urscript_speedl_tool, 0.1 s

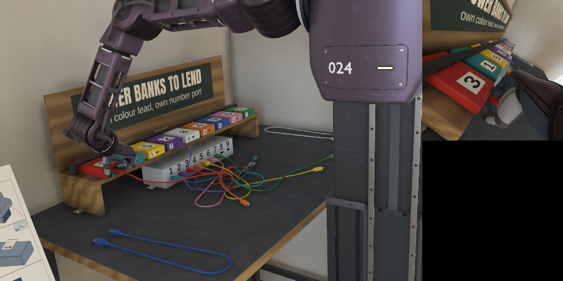R -270 386 1072, -17 96 24, 56 -10 82, 9, tips 14 24 91, 15 54 92, 6 36 62, -9 35 53, -19 34 48. Base. Camera 1322, -2 29 96, 100 9 0

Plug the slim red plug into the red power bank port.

speedl(in_tool([-0.023, -0.004, -0.008, 0.00, 0.00, 0.00]), a=5)
rq_move(229)
set_thumb([0.000, 0.000, 0.000])
set_index([0.000, 0.000, 0.000])
set_middle([0.000, 0.000, 0.000])
set_ring([0.000, 0.000, 0.000])
set_little([0.000, 0.000, 0.000])
set_base([0.000, 0.000, 0.00])
